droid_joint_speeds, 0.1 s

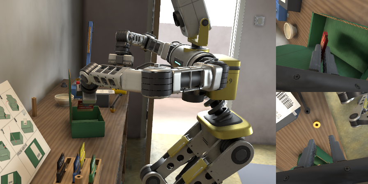R joints 103 75 -87 133 -74 84 -10, 323 -218 857, 9 24 -97, -94 35 0, 30. L joints 94 39 -97 96 -60 47 -131, 478 19 824, 5 -70 -71, -5 71 -71, 6. Torso joints 232. Base. Camera 503 1254 1203, -18 -95 -26, -98 17 5

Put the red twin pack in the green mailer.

[0.00, 0.00, 0.00, -0.01, 0.00, 0.00, 0.00, 0.73, -0.32, -0.10, -0.08, -0.10, -0.17, -0.24, -0.13, 0.95, 0.000, 0.000, 0.000, 0.00]
